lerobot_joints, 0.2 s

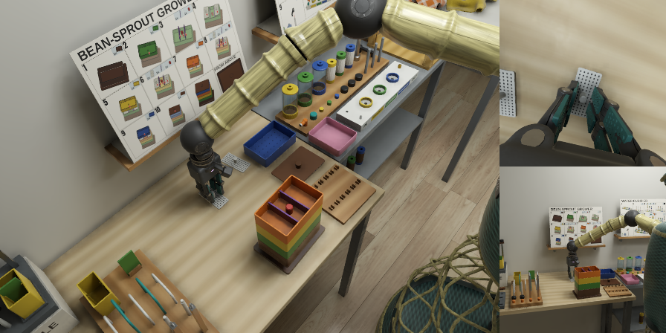R joints 105 -2 44 65 -52 -59 65, 876 118 833, 0 0 -100, 28 96 0, 26. Torso joints 641. Base. Camera 399 642 1767, 34 -54 -77, -89 -45 -8
{"j1.pos": 104.7, "j2.pos": -1.6, "j3.pos": 44.4, "j4.pos": 64.7, "j5.pos": -51.6, "j6.pos": -58.7, "j7.pos": 65.1, "grip.pos": 23, "t1.pos": 641.2, "forward.pos": 0.0, "left.pos": 0.0, "turn_left.pos": 0.0}

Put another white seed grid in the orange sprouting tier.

{"j1.pos": 104.7, "j2.pos": -1.7, "j3.pos": 44.4, "j4.pos": 64.7, "j5.pos": -51.6, "j6.pos": -58.7, "j7.pos": 65.2, "grip.pos": 0, "t1.pos": 641.2, "forward.pos": 0.0, "left.pos": 0.0, "turn_left.pos": 0.0}
